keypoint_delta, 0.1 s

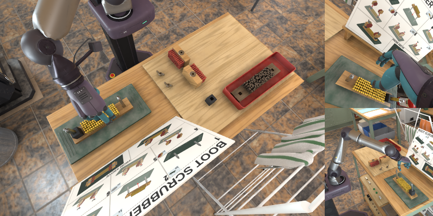R -184 499 160, 2 100 2, 57 0 -82, 49, tips 15 15 124, 24 79 126, 6 79 126, -10 40 66, -22 39 59. Base. Camera 660, 1 95 32, 100 -1 0

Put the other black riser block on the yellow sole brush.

R565504527495499502500499495t500500500i500500500m500500500r500500499l500500500 B500500500
